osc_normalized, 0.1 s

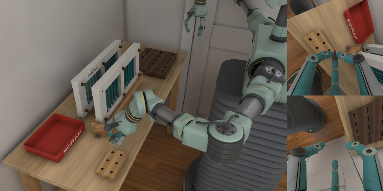R 393 -269 269, 0 0 -100, 64 -77 0, 62, tips 0 -39 147, 33 19 146, -34 20 147. L 527 477 114, 51 2 -86, 86 1 51, 9, tips 0 12 146, 11 -7 145, -11 -7 145. Base. Camera 181 1078 847, 28 -74 -61, -93 -37 2

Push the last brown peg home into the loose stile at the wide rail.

[0.000, 0.000, 0.000, 0.000, 0.000, 0.000, 0.13, 0.000, 0.000, 0.000, 0.000, 0.000, 0.000, 0.000, 0.000, 0.000, 0.029, -0.091, 0.056, 0.011, -0.164, 0.006, 0.83, 0.000, 0.000, 0.000, 0.000, 0.000, 0.000, 0.000, 0.000, 0.000, 0.000, 0.000, 0.000]
